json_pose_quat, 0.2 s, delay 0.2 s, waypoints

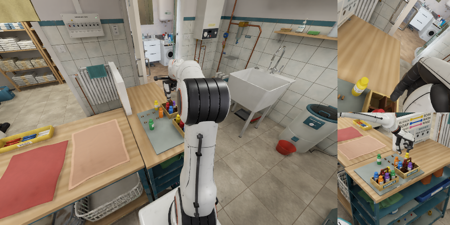R 689 -221 181, 1 1 -100, 97 -25 0, 23, tips 21 36 176, 22 98 178, 9 62 104, -14 57 90, -30 56 83. Base. Camera 16 117 670, 67 -35 -65, -46 -89 0
{"arm": {"position": [0.689, -0.221, 0.181], "rotation": [0.001, -0.792, -0.611, -0.005], "gripper": 0.023, "thumb": [0.021, 0.036, 0.176], "index": [0.022, 0.098, 0.178], "middle": [0.009, 0.062, 0.104], "ring": [-0.014, 0.057, 0.090], "little": [-0.030, 0.056, 0.083]}, "base": [0.000, 0.000, 0.000]}

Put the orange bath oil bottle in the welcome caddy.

{"arm": {"position": [0.676, -0.163, 0.145], "rotation": [0.005, -0.859, -0.511, 0.003], "gripper": 0.022, "index": [0.021, 0.097, 0.177], "ring": [-0.014, 0.057, 0.093], "little": [-0.030, 0.056, 0.084]}}
